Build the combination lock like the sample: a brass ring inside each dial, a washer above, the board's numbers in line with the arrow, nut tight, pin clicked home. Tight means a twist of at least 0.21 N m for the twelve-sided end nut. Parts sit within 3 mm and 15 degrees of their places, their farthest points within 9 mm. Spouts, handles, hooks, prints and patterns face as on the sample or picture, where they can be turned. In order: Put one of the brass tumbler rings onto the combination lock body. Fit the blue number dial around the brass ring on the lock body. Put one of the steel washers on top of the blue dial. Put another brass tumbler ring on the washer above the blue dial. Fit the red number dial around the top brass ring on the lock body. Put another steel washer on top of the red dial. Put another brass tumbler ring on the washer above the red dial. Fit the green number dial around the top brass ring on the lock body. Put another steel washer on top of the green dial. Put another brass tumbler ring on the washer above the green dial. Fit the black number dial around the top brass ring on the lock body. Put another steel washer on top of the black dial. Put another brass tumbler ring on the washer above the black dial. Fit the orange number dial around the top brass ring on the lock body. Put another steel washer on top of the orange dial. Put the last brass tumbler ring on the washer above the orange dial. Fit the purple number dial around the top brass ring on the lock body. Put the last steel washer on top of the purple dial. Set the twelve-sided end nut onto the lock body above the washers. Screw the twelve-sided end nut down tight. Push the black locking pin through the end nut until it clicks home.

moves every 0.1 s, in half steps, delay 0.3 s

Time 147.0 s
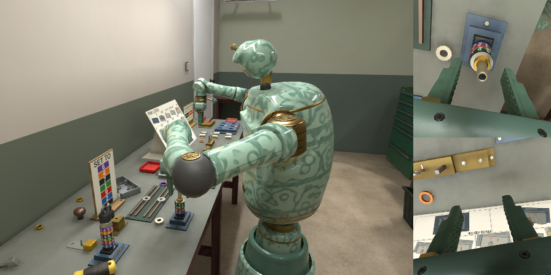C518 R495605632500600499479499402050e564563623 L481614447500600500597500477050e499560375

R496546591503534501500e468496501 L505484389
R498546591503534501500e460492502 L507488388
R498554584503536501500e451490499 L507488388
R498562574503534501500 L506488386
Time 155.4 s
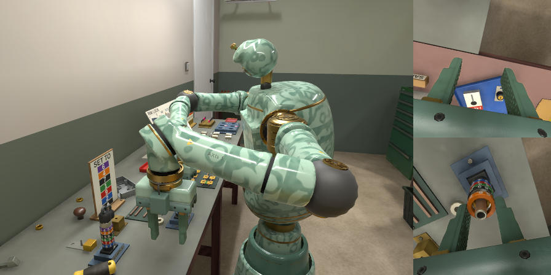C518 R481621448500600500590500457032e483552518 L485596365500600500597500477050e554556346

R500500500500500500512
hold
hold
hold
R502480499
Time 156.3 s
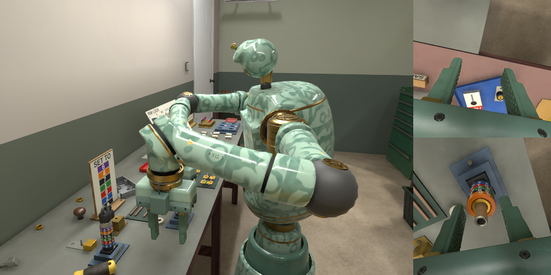C518 R481618447500600500591500458044e483550518 L485596365500600500597500477050e554556346

R447466580500490500500
R439490592502492499500e484496583
R435498595502492499500
R442512588502490499500
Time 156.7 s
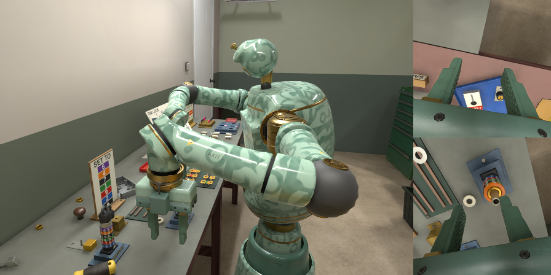C518 R473606459500600499593500464044e481541529 L485596365500600500597500477050e554556346

R449536575500490500500
R466568551500490500500
R484594525500490500500
R496598506501492502500
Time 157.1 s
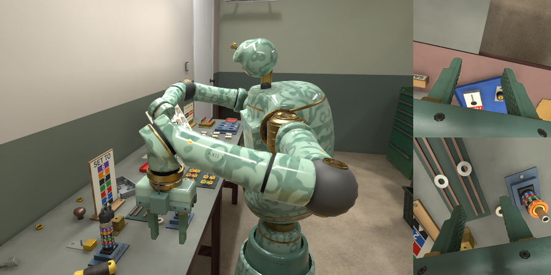C518 R461609477500600500595500470044e479543545 L485596365500600500597500477050e554556346

R500586500501492502500
R502560499
R502528499
hold
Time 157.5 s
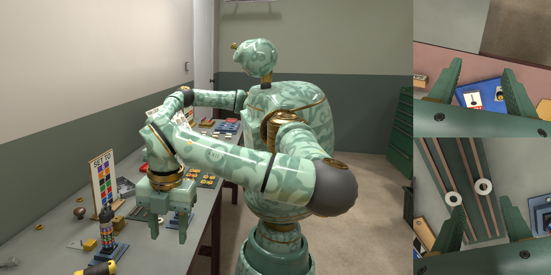C518 R459626480500600500597500475044e478554546 L485596365500600500597500477050e554556346

hold
R500520500500500500504
R496542500
R497548499
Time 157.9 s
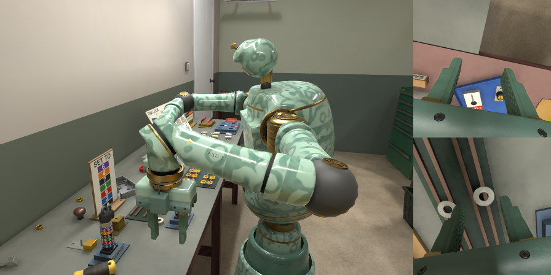C518 R459632480500600500597500477044e478556546 L485596365500600500597500477050e554556346

R498534501
R501518502
hold
hold
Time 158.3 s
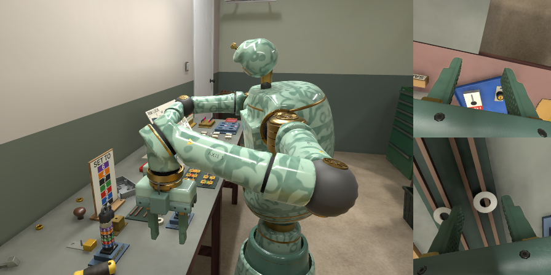C518 R459640480500600500597500477048e478562544 L485597365500600500597500477050e554556346

hold
R500498500500500500485
hold
hold
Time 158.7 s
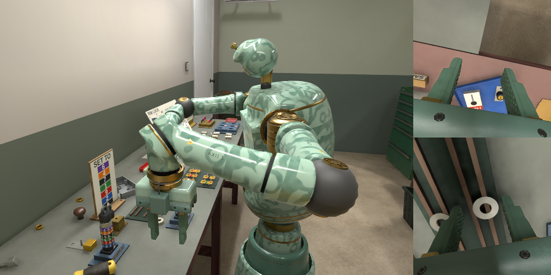C518 R459641480500600500597500477048e478562544 L485596365500600500597500477050e554556346

hold
hold
hold
R502500499500500500492
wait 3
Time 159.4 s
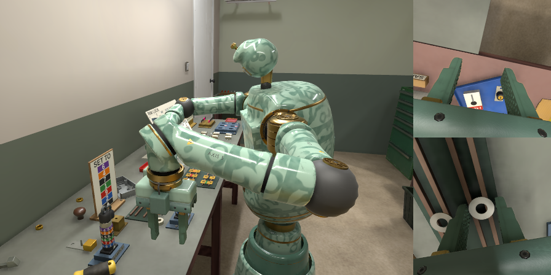C518 R458641480500600500597500477030e478562544 L485596365500600500597500477050e554556346

R502484499
R503458501
R511432496
R526420490
R546422480
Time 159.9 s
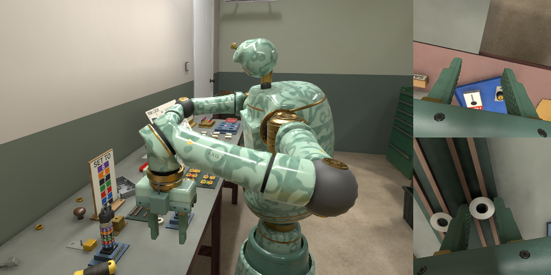C518 R458639480500600500597500477030e478560545 L485597365500600500597500477050e554556346

R566434471
R578444464
R580448463
R576448458
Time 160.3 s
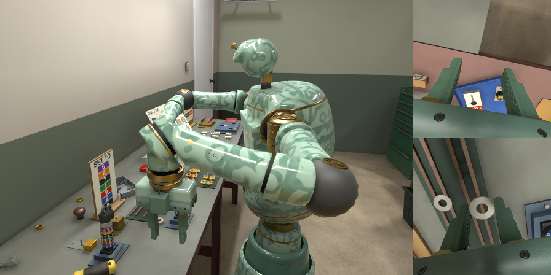C518 R465623477500600500597500477030e478550544 L485596365500600500597500477050e554556346

R570448452
R548450439
R514454424
R487464421
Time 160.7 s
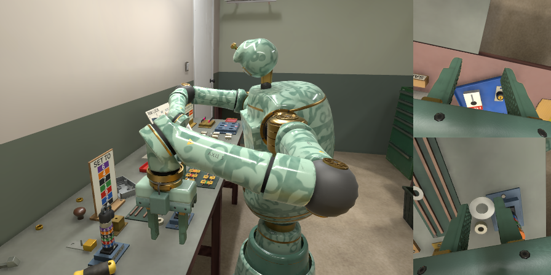C518 R482611467500600500597500477030e479544537 L485596365500600500597500477050e554556346

R479472433
R483482455
hold
R499498496
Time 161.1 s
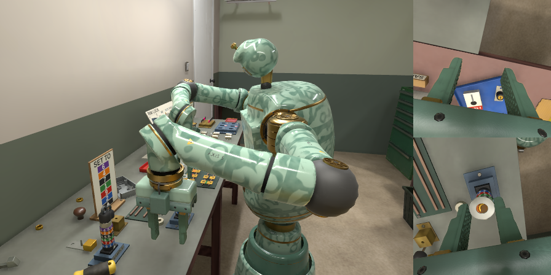C518 R483604453500600501597500477030e483540522 L485597365500600500597500477050e554556346

hold
hold
R499528498
R499554496
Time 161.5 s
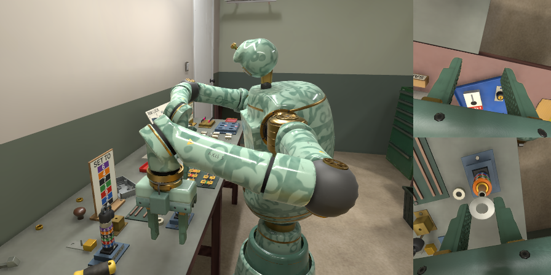C518 R481602449500600500597500477030e484540520 L485596365500600500597500477050e554556346

R499558498
R500544500
R503534501
R502530499
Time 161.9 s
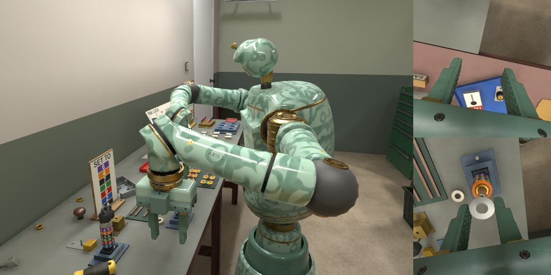C518 R481609449500600500597500477030e483545519 L485596365500600500597500477050e554556346

R502532499
R501538502
R501532502
hold
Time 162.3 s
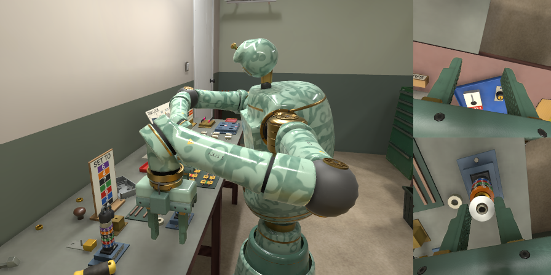C518 R481616448500600500597500477031e483548519 L486596365500600500597500477050e554555346

hold
hold
hold
R500498500500500500514
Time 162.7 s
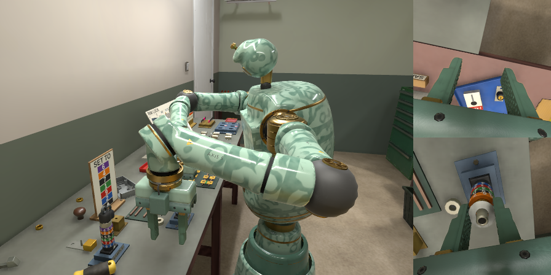C518 R481620449500600500597500477028e483551518 L485596365500600500597500477050e554556346

hold
hold
hold
hold
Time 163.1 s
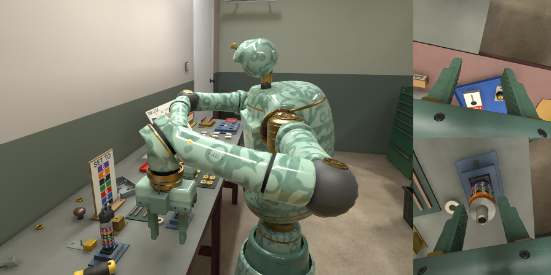C518 R481620449500600500597500477042e483551518 L485596365500600500597500477050e554556346

R502494499
R502488499
hold
R501496502
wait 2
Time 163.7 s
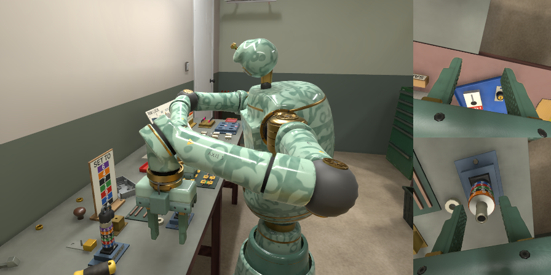C518 R481619448500600500597500477042e483550518 L485596365500600500597500477050e554556346

R500498500500500500508 L482502492500468500488
R500494500 L465504486500436500500
R499466503e499484509 L455506483504420500500
R501438513e497470520 L455504483509418501500
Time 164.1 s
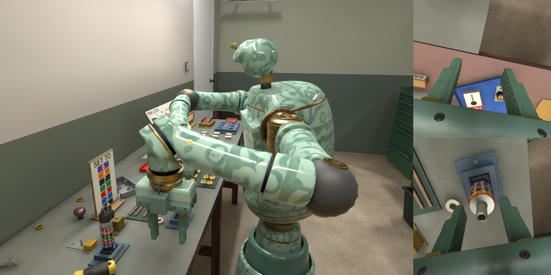C518 R481619449500600500597500477050e483550518 L483597364500600500600500492038e553556346

R501432553 L454504481510418505500
R499444594 L455504483511418507500
R496464625 L453504484509416507500
R496482636 L452504482507416508500
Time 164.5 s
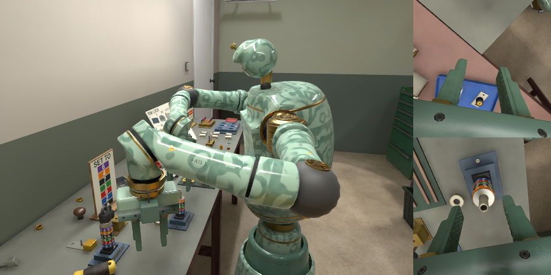C518 R481608455500600500597500477050e482544524 L473598360497600506587500548038e546556347

R499490639 L452504480506418511500
R499490639 L453504477506418511500
R497490640 L453504477504418509500
R497492640 L453504477500418506500
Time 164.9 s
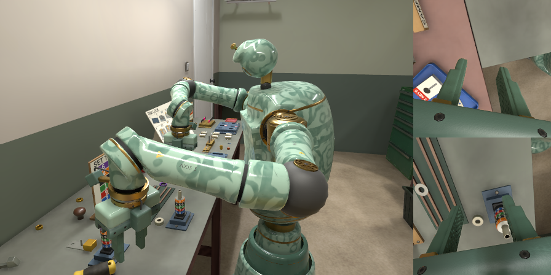C518 R480603483499600499597501477050e480539550 L463599356487599507545500589038e543557348

R497492640 L455504477500418504500e465496509
R498490642 L457504476499418503500e464492512
R498490642 L458504475498420501500
R499490639 L462504478498426501500
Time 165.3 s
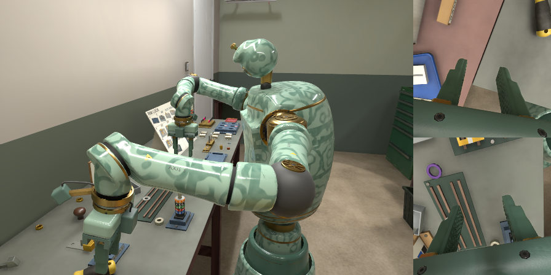C518 R480602507499600499597501477050e488538578 L455600352481598500495499600038e537557350

R497490640 L476504488498454501500
R497490640 L492500497498482501500
R499490639 L502498499
R497490640
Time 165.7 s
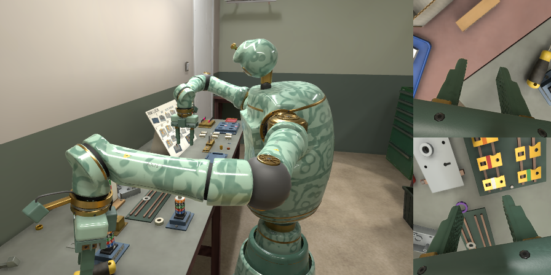C518 R479600536500600499597500477050e506539603 L447601348483598490448500586038e528556353

R496490641
R499490637
R500492618
R499494588
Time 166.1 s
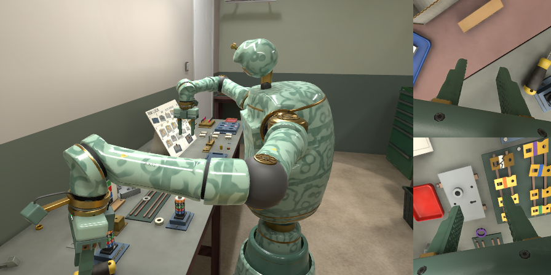C518 R479598564500600499597500477050e528545617 L447601347483598489447500585038e528556353

R499498549
hold
hold
hold
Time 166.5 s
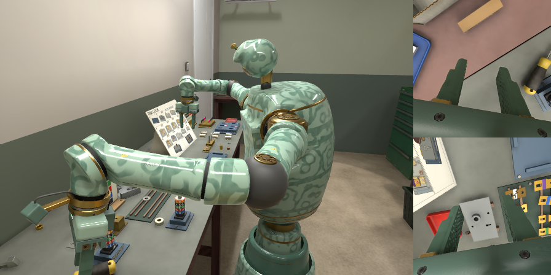C518 R479596582500600499597500477050e538550621 L447601347483598489447500585038e528556353

B500501497
B500504490
B499508478
B498513466
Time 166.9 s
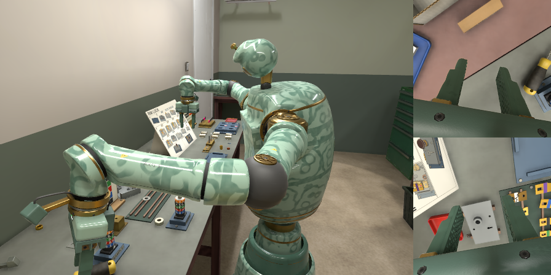C518 R479596583500600500597500477050e539550621 L447601348483598489447500585038e528556353

B498518455
B499522445
B499525436
B498527429
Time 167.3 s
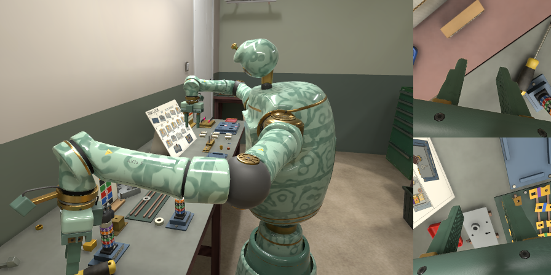C518 R489597587500600500595499468050e552550619 L436601355482598491455500589038e517556353

B498529424
B498531420
B498532418
B498532417
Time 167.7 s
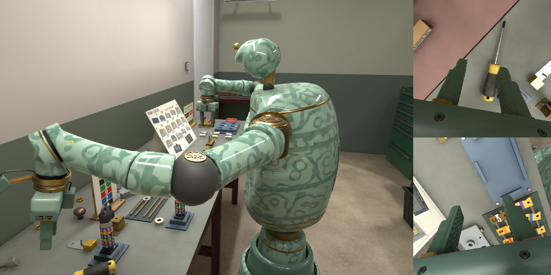C518 R511597591500600499587499450050e579550611 L413601375481598495474500597038e493556357

B499531420
B499530424
B498528429
B498525436
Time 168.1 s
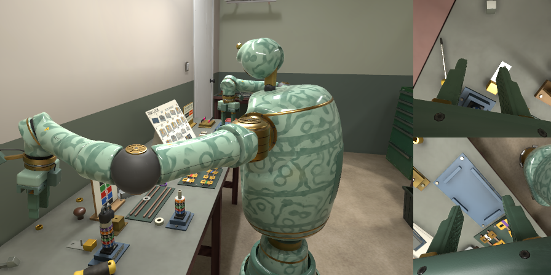C518 R538596591500600499572500431050e609550595 L392601404480598499497500600038e465556368

B499521445
B499517454
B499513465
B499509477
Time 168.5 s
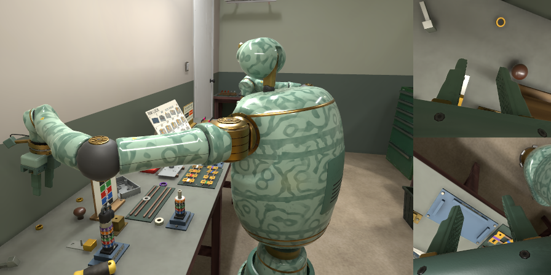C518 R561596586500600500557500418050e630550577 L380601432480598503518500598038e446556381

B499504489
hold
hold
hold
